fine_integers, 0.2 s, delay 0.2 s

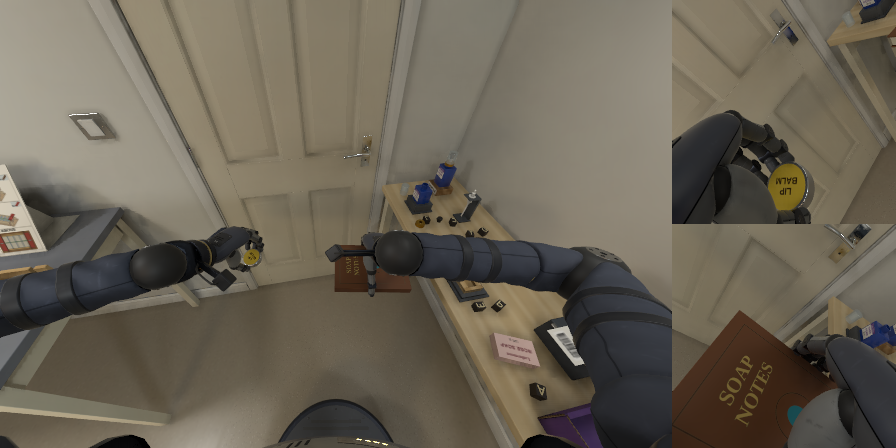R 447 -83 167, 0 0 -100, 100 0 0, 96, tips 17 -26 116, 22 113 120, 5 113 122, -12 112 119, -28 105 102. L 466 212 182, 24 -10 -97, -90 36 -26, 40, tips 15 -17 124, 22 -72 126, 5 -72 125, -12 -65 122, -28 -67 110. Base. Head 0 46. Camera 128 0 647, 70 0 -72, 0 -100 0
44740,-8297,16731,-22162,-22264,-60,9600,1675,-2633,11632,2188,11330,11967,486,11262,12194,-1199,11207,11936,-2822,10494,10185,46583,21209,18202,-16707,24657,-3309,3980,1545,-1730,12446,2163,-7196,12564,451,-7224,12534,-1237,-6503,12167,-2753,-6665,10955,0,0,0,-7,8007

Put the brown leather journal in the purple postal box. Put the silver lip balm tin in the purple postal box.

44951,-8274,16721,-22146,-22252,-21,9600,987,-944,12129,2080,8778,12574,546,10157,12430,-1175,9722,12328,-2856,10615,10088,46783,21209,18116,-16755,24682,-3265,2522,1743,-5124,11453,2032,-5048,11950,474,-5882,12159,-1239,-6497,12169,-2744,-6651,10953,-853,1,-149,12,8000
